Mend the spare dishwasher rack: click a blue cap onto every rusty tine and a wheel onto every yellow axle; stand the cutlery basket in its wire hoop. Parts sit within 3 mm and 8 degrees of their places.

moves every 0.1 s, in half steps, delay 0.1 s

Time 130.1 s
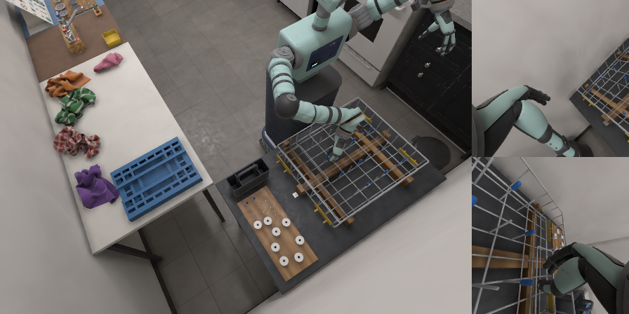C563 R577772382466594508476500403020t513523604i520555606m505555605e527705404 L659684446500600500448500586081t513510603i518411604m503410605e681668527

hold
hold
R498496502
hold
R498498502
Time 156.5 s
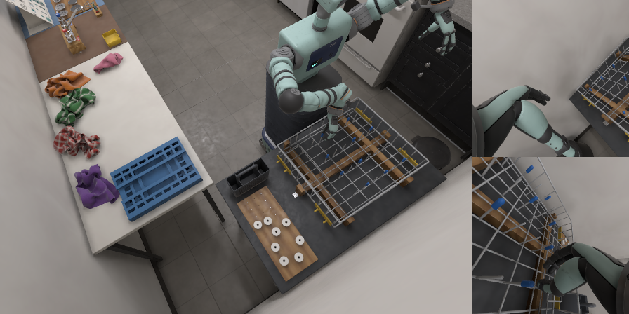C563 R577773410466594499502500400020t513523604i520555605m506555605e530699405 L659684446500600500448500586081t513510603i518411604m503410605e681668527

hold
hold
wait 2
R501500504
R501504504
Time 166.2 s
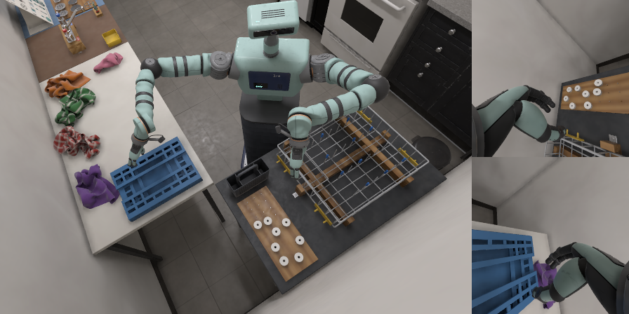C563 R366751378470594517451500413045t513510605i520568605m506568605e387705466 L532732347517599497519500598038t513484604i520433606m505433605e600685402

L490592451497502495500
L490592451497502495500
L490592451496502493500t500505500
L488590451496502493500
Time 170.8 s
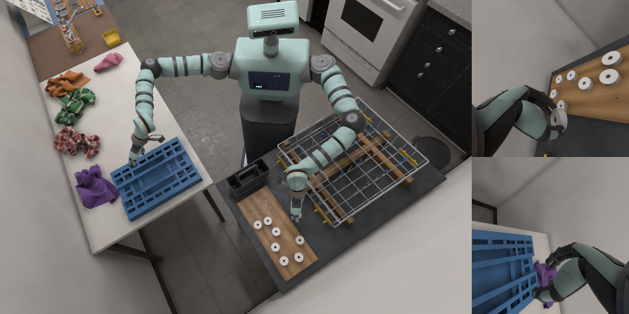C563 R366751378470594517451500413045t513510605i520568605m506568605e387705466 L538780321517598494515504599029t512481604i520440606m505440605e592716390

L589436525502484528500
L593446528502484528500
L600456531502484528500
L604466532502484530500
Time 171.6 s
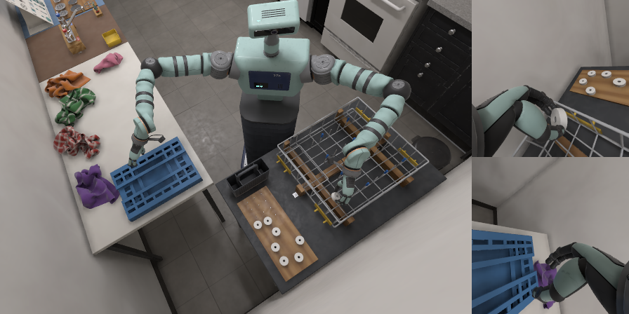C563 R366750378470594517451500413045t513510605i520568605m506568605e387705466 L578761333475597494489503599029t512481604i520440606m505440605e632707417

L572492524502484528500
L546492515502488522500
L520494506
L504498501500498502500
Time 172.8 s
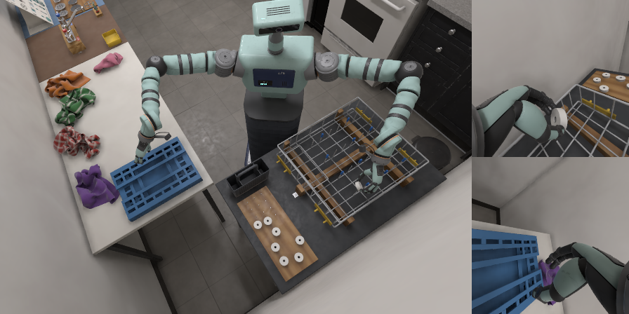C563 R375752384471594517452501412045t513510605i520568605m506568605e396705473 L603759344457590491478499597029t512481604i520440606m505440605e651706438

B465539502
B471533502
B479523501
B490511500
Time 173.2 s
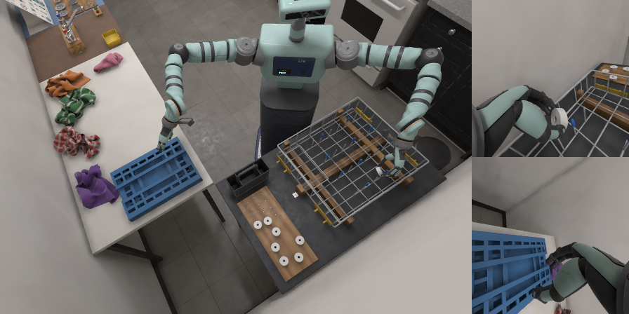C563 R398749397469594516452500412045t513510605i520568605m506568605e416705483 L625759358455589491477499597029t514481604i520440605m505440605e669706450

hold
hold
hold
hold
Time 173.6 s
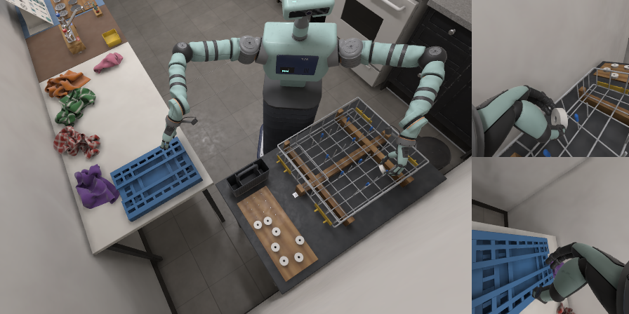C563 R399751397470594517452500412045t513510605i520568605m506568605e419705485 L626759359456589491477499597029t514482604i520440605m505440605e672706452

hold
hold
Lt501481495m501506498
hold
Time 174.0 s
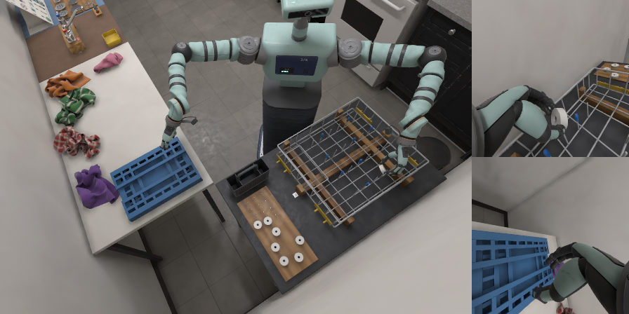C563 R400750398470594516452500412045t513510605i520568605m506568605e419705486 L627759359456589491477499597029t514482604i520440605m505440605e673706452

hold
L519494492500496508500
L546488483500490518500
L572484471500488522500
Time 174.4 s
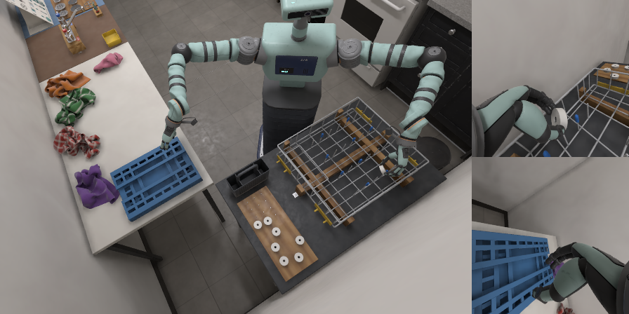C563 R399751397470594517452500412045t513510605i520568605m506568605e419705485 L628759358454588491476498597029t512481604i520440605m506440605e673706452

L591486464500488520500
L599488464500490520500
L602492470500490520500
L602496490500488520500
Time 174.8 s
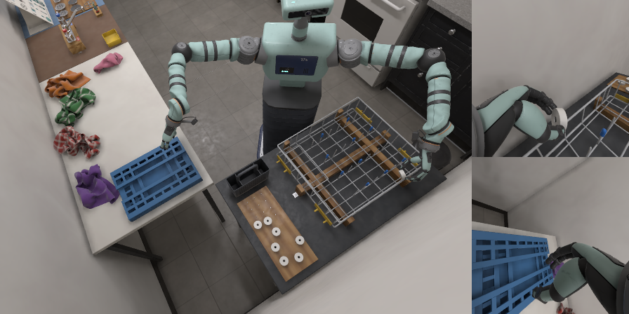C563 R399750398470594517452500412045t513510605i520568605m506568605e419705485 L649756350440579486468492594029t512481604i520440605m506440605e673711450

L600498513498488521500
L591498545498488521500
L575500571500488520500e526508560
L555500571500490518500e526516560
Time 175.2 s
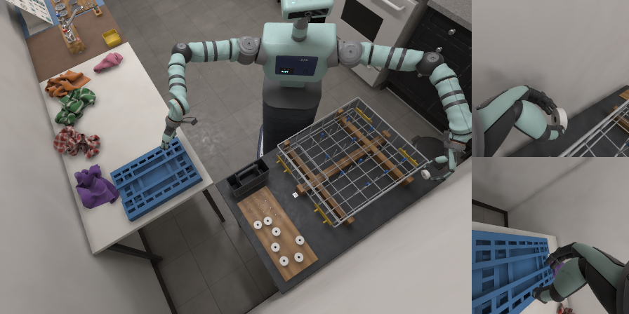C563 R399750397470594517452500412045t513510605i520568605m506568605e419705486 L668756352431570481462488592029t512481604i520440605m506440605e675713454

L541502561501492514500e521522555
L535504554500494512500e518528551
L538514560501494514500t504481495e519536553
L547532574502490518500e520550561
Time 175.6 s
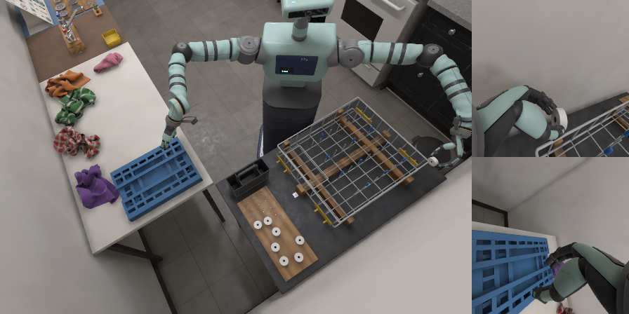C563 R399750398470594517452500412045t513510605i520568605m506568605e419705485 L678757366425561476458483589029t512481604i520440605m506440605e680717467

L548554576500488522500e519568564
L540574568498488523500e511590553
L526588550500490520500e497608537
L517598535500490520500e484616524
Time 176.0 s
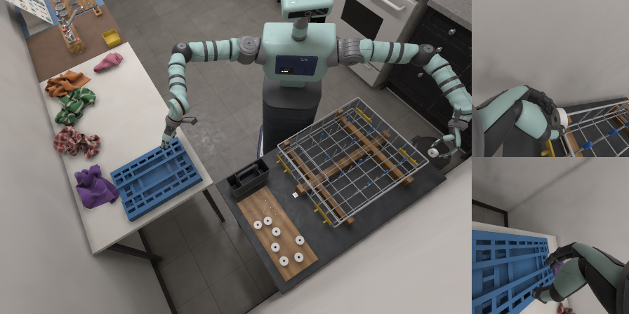C563 R399750398470594517452500412045t513510605i520568605m506568605e419705485 L687768380418549470454476586029t513482604i520440605m506440605e683731480

L509602527500490522500e473614509
L507602525502490520500e465608501
L494578513501490516500e465584497
L475546499500494510500e473556495
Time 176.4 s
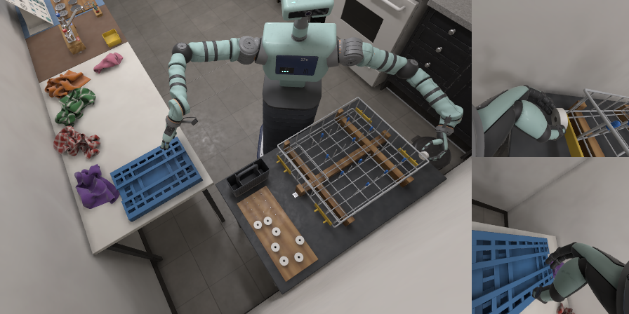C563 R399750397470594517452500412045t513510605i520568605m506568605e419705485 L690790387414536464452468582029t513482604i520440605m506440605e678756483

L476518493e483530497
L487502496
hold
L500496502
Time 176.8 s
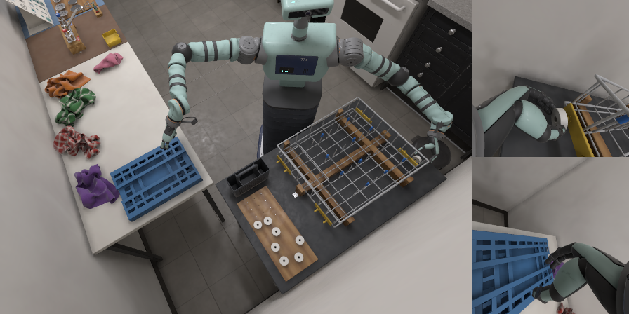C563 R399750398470594517452500412045t513510605i520568605m506568605e419705485 L686797386413532461452466581029t513481604i520440605m506440605e674764483

hold
L503494504505500493500
L505490507513500481500
L505490507511500482500
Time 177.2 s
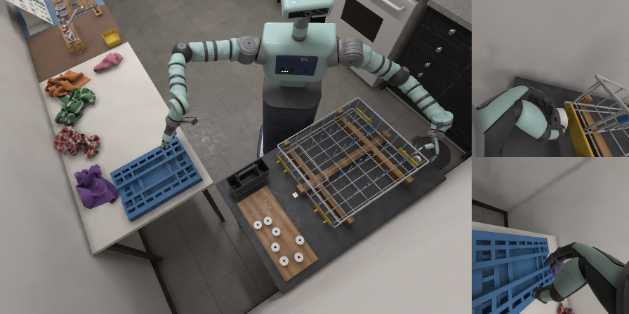C563 R399750398470594517452500412045t513510605i520568605m506568605e419705485 L687797386414535462451466580029t513482604i520440605m506440605e675763483

L503494504504500491500
L500496502
hold
hold
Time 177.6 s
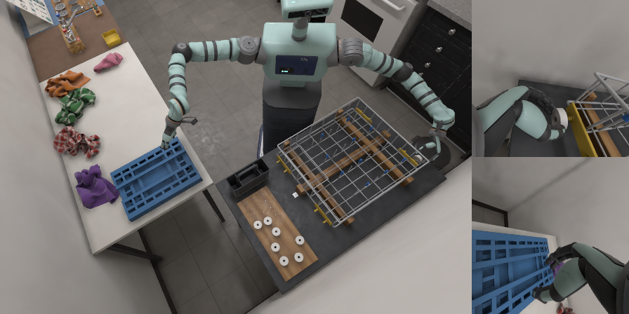C563 R399750398470594517452500412045t513510605i520568605m506568605e419705485 L687796386418544464448466578029t514482604i520440605m506440605e677759485

hold
hold
L501492504
hold
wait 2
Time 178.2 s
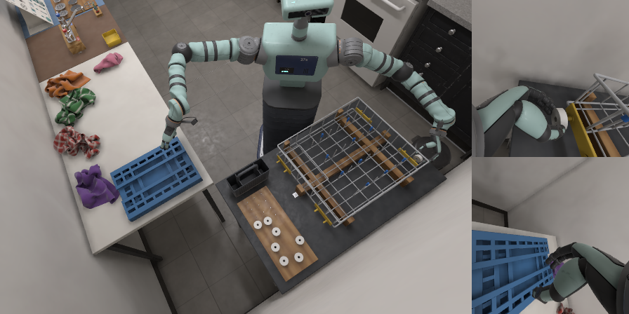C563 R399750398470594517452500412045t513510605i520568605m506568605e419705485 L688796386418544464448466578029t514482604i520440605m506440605e677759485

L498500502
L496502501
L491500498
L487496494
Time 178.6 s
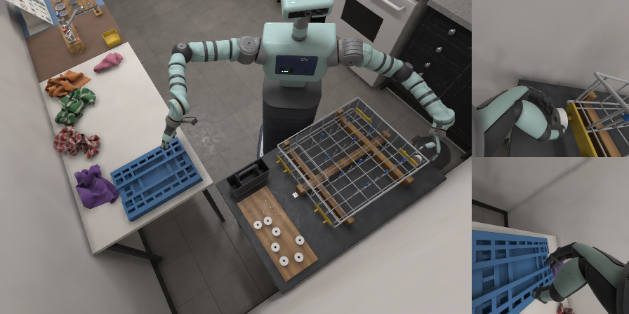C563 R399750398470594517452500412045t513510605i520568605m506568605e419705485 L687796386418543464448466578029t514482604i520440605m506440605e677759485

L482496493t502481495m499506499
L482496491t501486497i498510498m499504499
L485496495t500496499i499504499m500502499
L489496498t500501500i501500500m501500500
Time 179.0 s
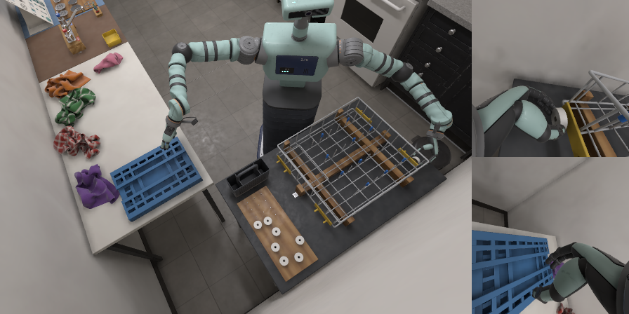C563 R399750398470594517452500412045t513510605i520568605m506568605e419705485 L684796384418544464448466578029t513481604i520440605m505440605e677759485

Lt500502500i500499500m501499500
Lt500502500i500499500m500498500
Lt500503500i499498500m500497500
Lt500505500i500496500m500494500
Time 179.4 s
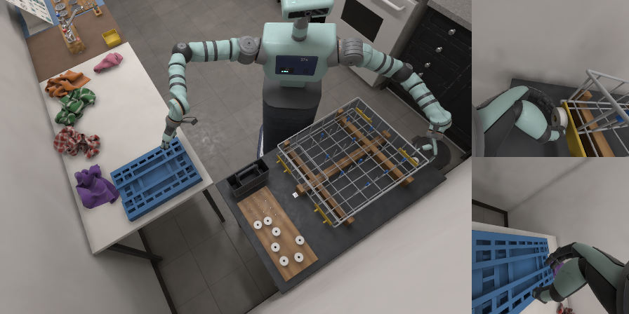C563 R399750398470594517452500412045t513510605i520568605m506568605e419705485 L683796384418544464448466578033t513483604i520437606m506438605e677759485

Li500496500m500495500
L507496507m500497500
L519496513t499498500i500502500m499501500
L519498513498498500500t499492500i500508500m499507500
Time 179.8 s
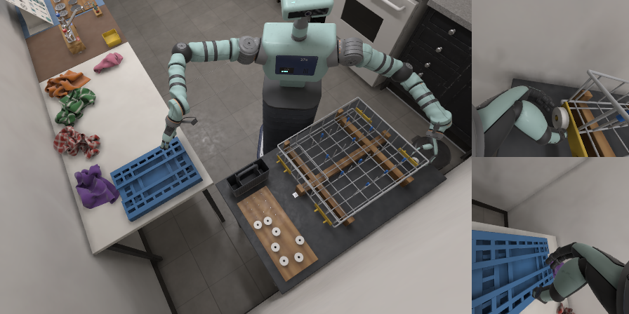C563 R399750398470594517452500412045t513510605i520568605m506568605e419705485 L684796385417543464448466578042t513488604i520433606m506433605e677759485

L510500510496496501500t500488500i500512500m500512500
L504500507495494503500t500489500i500511500m500512500
L501500504495492503500t500497500i500506500m500505500
L498502502495492503500t500497500i500503500m500504500
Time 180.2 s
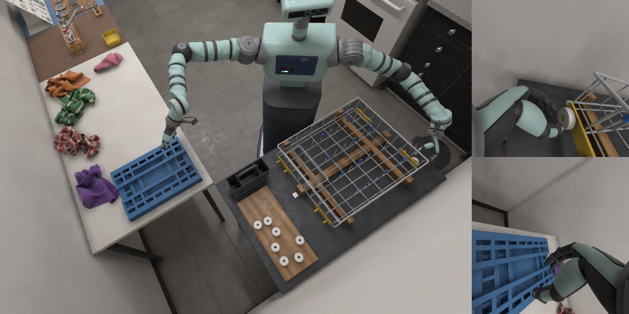C563 R399750398470594517452500412045t513510605i520568605m506568605e419705485 L687797386418541460446468577019t513477604i520445606m506445605e676761486

L496502503493492504500t500499500i499502500m500501500
L496502501493492504500t500501500i500501500m500501500
L498502500495494503500t500499500i500501500
L496500501t501492498i499504499m500504499
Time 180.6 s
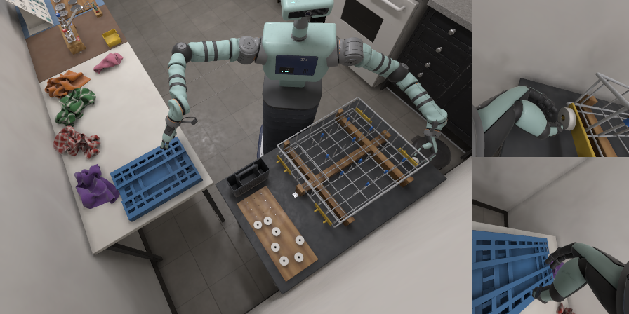C563 R399750398470594517452500412045t513510605i520568605m506568605e419705485 L686798386420537453442470576017t513476604i520447606m505446605e675764489

L494498501498498500500t500498500i500500499m500501500
L494496499i500499500
L494496499
L489496496
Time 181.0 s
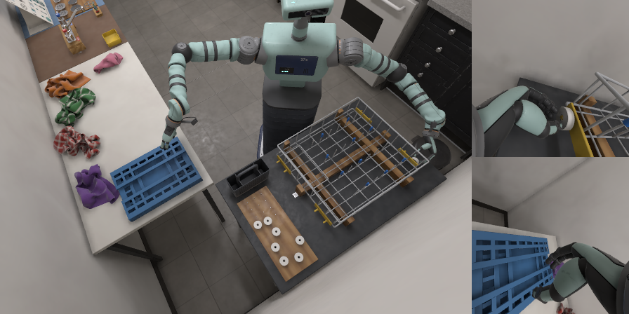C563 R399750398470594517452500412045t513510605i520568605m506568605e419705485 L685798385420536452441471575013t513474604i520448605m505448605e674765490

L484498493
L482498491
L480498490
L477498488
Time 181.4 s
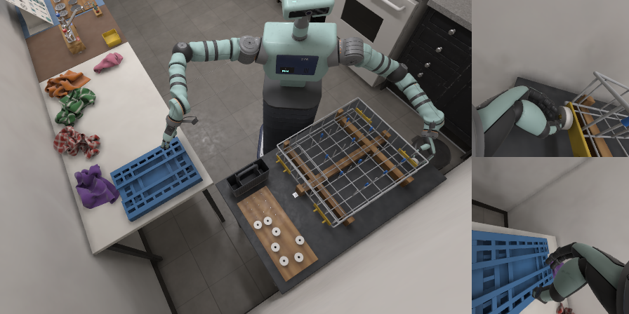C563 R400750398470594516452500412045t513510605i520568605m506568605e419705485 L684798384420536451441470575013t512473604i520446606m505448605e674765489

L473498489t501503501
L473498489
Li500502499
Lt502505502
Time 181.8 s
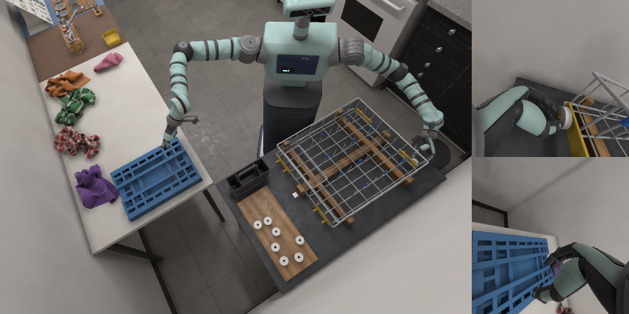C563 R400750398469594516452500412045t513510605i520568605m506568605e419705485 L683798384421536451440470575012t512472603i520446606m505448605e674764490

hold
Lt503506502
L475500485t503507502i500504499
L470500483t504508502
L468500484i500502500
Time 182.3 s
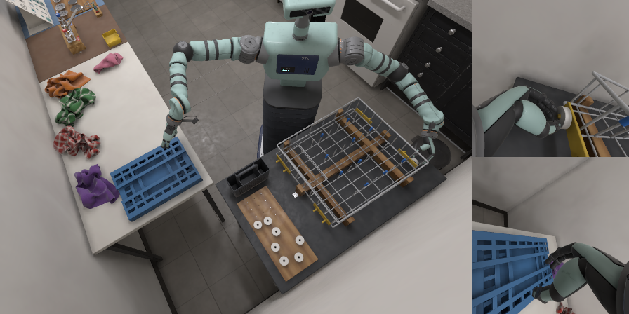C563 R400750398470594516452500412045t513510605i520568605m506568605e419705485 L683797384420536451441470575012t511471603i520445605m505448605e674764489

Lt503497500i500504499m500503499
Lt503489497i499507499m499507498
Lt504483494i499509497m499509496
L493496495i499510497
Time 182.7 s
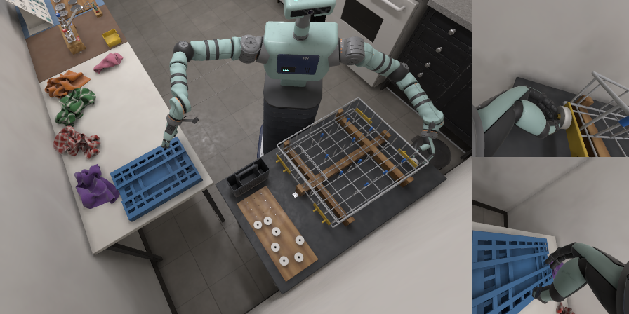C563 R400749399469594516452500412045t513510605i520568605m506568605e419705485 L683797384421536451441470575010t511470603i520445605m505450604e675764490

Lt502491496i500510498
L489496498500500500500t501497499i500505499m500501500
Lt501502501i500500501m501498501
L489496496500502500500t500506502i500498501m501496502
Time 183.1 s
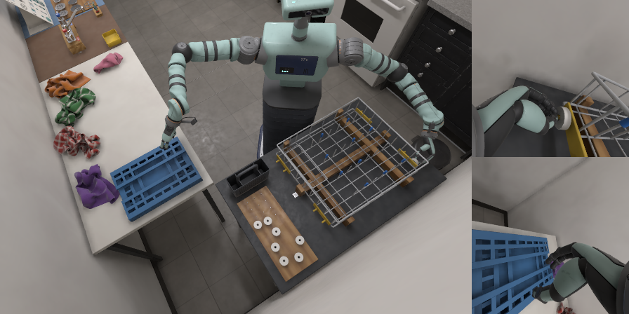C563 R399750398470594517452500412045t513510605i520568605m506568605e419705485 L683797384421536451440470574000t513461600i519451603m505455602e674764490

L494494499t499517504i501494502m501491503
L510490508t499522503i501486502m500486502
L523476514499502496500t499524502i501478501m500483501
L517440505500506490500t500518500i501484500m500485500
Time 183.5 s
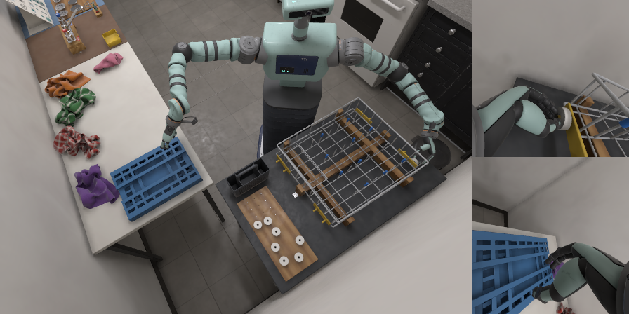C563 R399750398470594517452500412045t513510605i520568605m506568605e419705485 L684797384421536451440470575014t513473604i520446605m506447605e675764490

L502406491501512484500t500510500i500492500
L491394484502514479500t500504500i500499500
L483392477502512479500
L471396467500512480500t500499500i500501500
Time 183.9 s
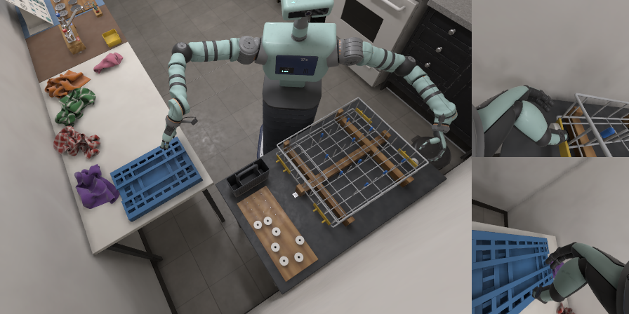C563 R399750398470594517452500412045t513510605i520568605m506568605e419705485 L686780383422546457443476578046t512490604i520431605m506432605e680752489

L460406455500514480500
L450422443502512479500
L438442435502512479500
L431464428500512480500
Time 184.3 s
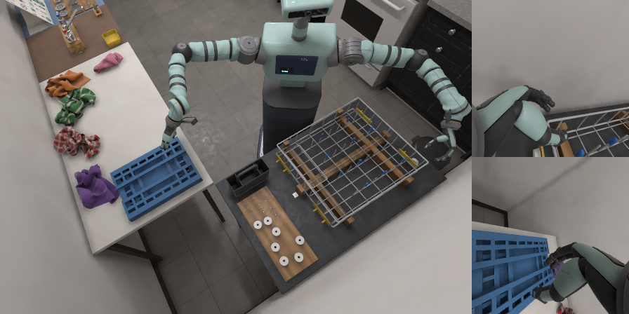C563 R399750398470594517452500412045t513510605i520568605m506568605e419705485 L678761373427558465447484583045t512489604i520432605m506432605e683736481

L428480425500512480500
L428490423500512480500
L424494425500512480500
L412494438500512478500
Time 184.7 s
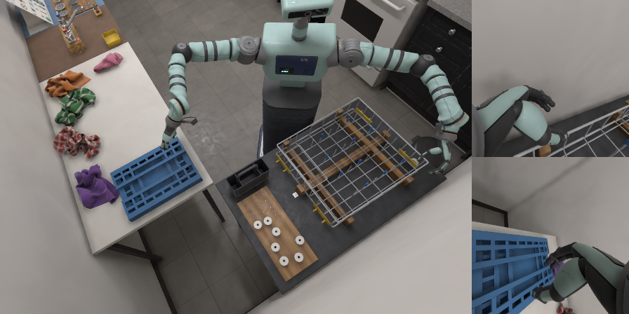C563 R399750398470594517452500412045t513510605i520568605m506568605e419705485 L663757357434570472453491588045t512489604i520432605m506432605e680730464

L400494457500512478500
L393496485500512480500
L391498507500514480500
L394502523500514480500
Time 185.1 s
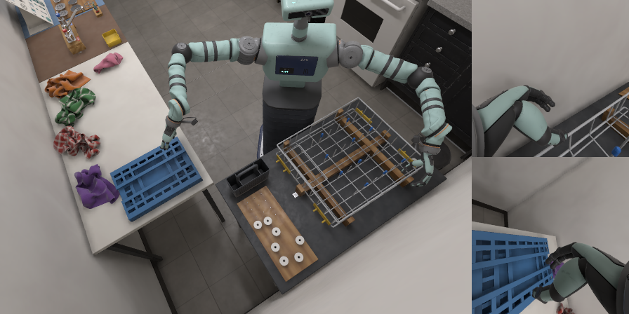C563 R399750397470594517452500412045t513510605i520568605m506568605e419705486 L639757347445581479462498592045t512489604i520432605m506432605e673732449

L402506528502512479500
L422508526502512479500
L445506521500512482500
L472502514
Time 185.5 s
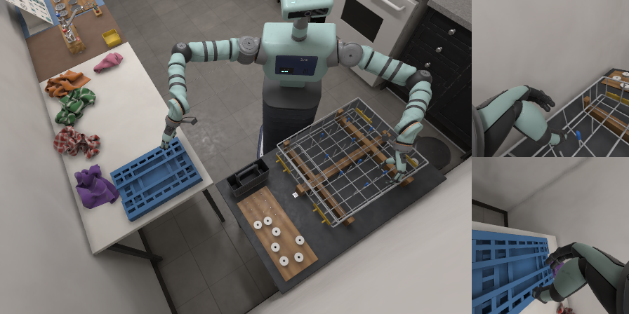C563 R399750398470594517452500412045t513510605i520568605m506568605e419705486 L622759352456588484469502595045t512489604i520432605m506432605e671732445

L493498505
hold
hold
hold
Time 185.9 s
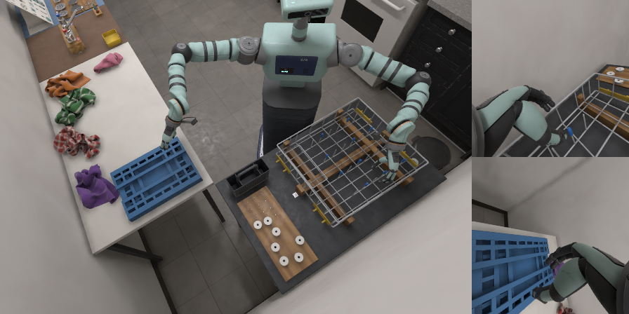C563 R399750398470594517452500412045t513510605i520568605m506568605e419705486 L618759353459590485472503596045t512489604i520432605m506432605e670732444

hold
hold
L500498502
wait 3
B503497500
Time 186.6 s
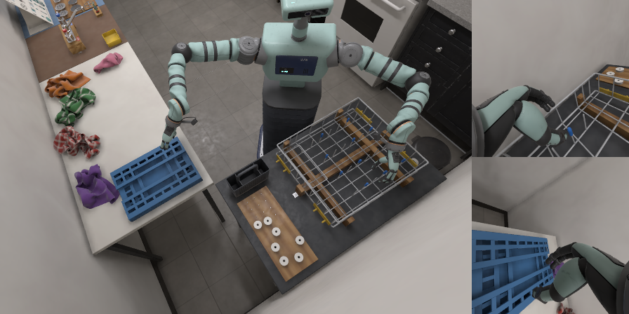C563 R399750398470594517452500412045t513510605i520568605m506568605e419705486 L618760353459590485472503596045t512489604i520432605m506432605e670732444

B510488500
B520477499
L489498496502500498500 B529468498
B535461497
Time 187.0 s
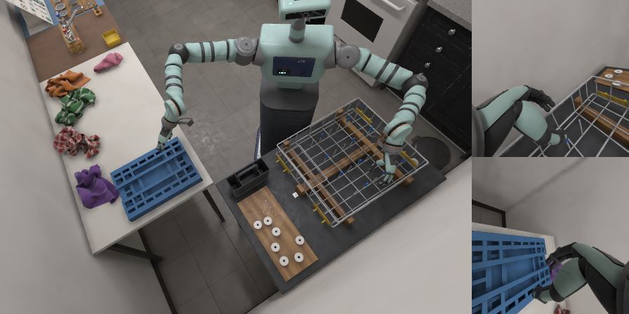C563 R393749394469594516452499412045t513510605i520568605m506568605e413705482 L612759349458590485472503596045t512489604i520432605m506432605e664732440

B537457497
B537457498
B534461498
B528468498
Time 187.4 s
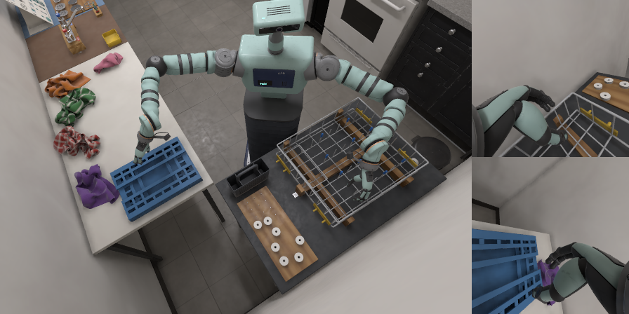C563 R369751380470594517451501413045t513510605i520568605m506568605e393705470 L587760334460590486473503596045t512489604i520432605m506432605e644732426

B520478499
B510489499
hold
hold
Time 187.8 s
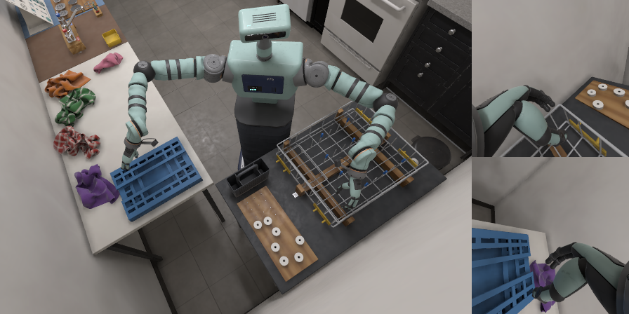C563 R359751375470594517451501413045t513510605i520568605m506568605e381705464 L578760328460590486474503596045t512489604i520432605m506432605e632732419

hold
hold
hold
hold
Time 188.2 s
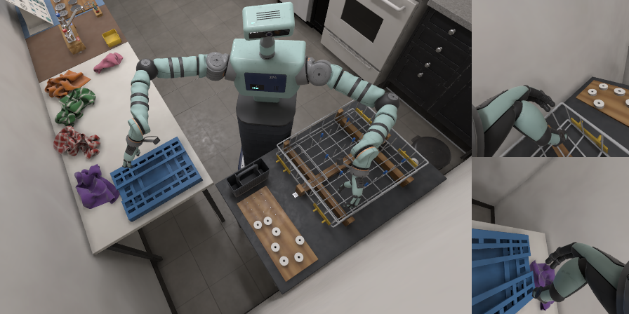C563 R361750376470594517451500413045t513510605i520568605m506568605e381705464 L579759329459590486474503596045t512489604i520432605m506432605e632732419

hold
hold
hold
L482504500500506490500
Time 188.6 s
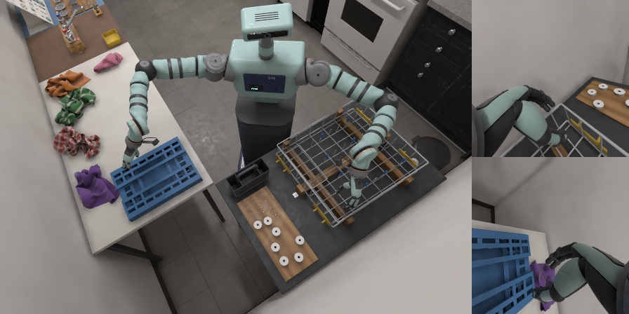C563 R360750376470594517451500413045t513510605i520568605m506568605e381705464 L579760328459590486474503596045t512489604i520432605m506432605e632732419

L454512495502514477500
L427518490500516471500
L410524489500516471500
L402526491501516473500
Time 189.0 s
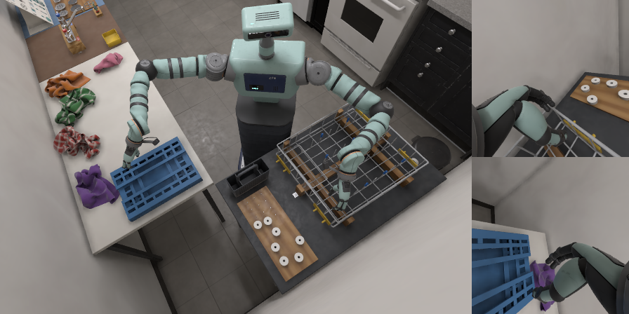C563 R360750376470594517451500413045t513510605i520568605m506568605e381705464 L568763327474596490484506598045t512489604i520432605m506432605e626734412

L400526491501516473500
L400528491501516473500
L402528491501516473500
L402528491501516473500
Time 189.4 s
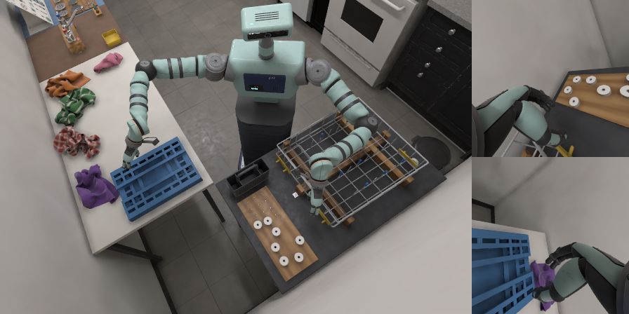C563 R360750376470594517451500413045t513510605i520568605m506568605e381705464 L546770324493600493497506600045t512489604i520432605m506432605e610739398

L402528491501516473500
L402530491499516474500
L402530491499516474500
L407536492501516473500
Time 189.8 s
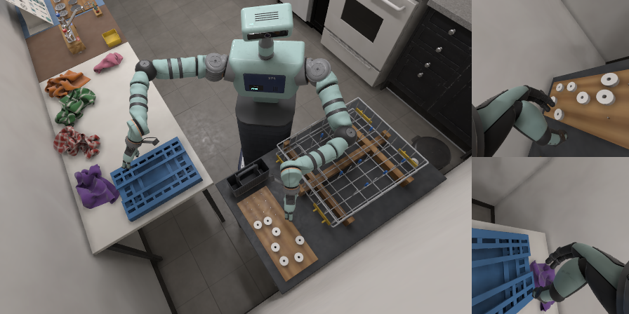C563 R360751376470594517451500413045t513510605i520568605m506568605e381705464 L525778321513599494510505599045t512489604i520432605m506432605e588741389

L413542493501516473500
L429550494500514478500
L450556496499512484500
L475554499498508492500
